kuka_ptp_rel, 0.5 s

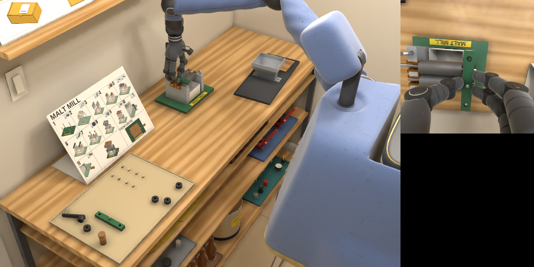R joints 109 41 -123 70 -77 20 28, 907 -492 146, -2 -1 -100, 2 100 -1, 14, tips 0 -18 175, 15 18 177, -15 18 177. Torso joints 665. Base. Camera -146 1031 1297, 41 -67 -63, -85 -53 1

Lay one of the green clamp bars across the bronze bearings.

PTP_REL {A1 -0.21, A2 -0.14, A3 0.04, A4 -0.20, A5 0.11, A6 -0.02, A7 0.00}
GRIP(0.0)
